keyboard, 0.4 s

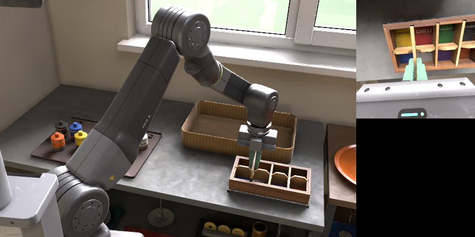R 238 765 1005, 0 100 0, 96 0 -30, 5. Base. Camera 858, 0 51 86, 100 0 0

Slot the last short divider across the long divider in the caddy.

> a1 f7 x5
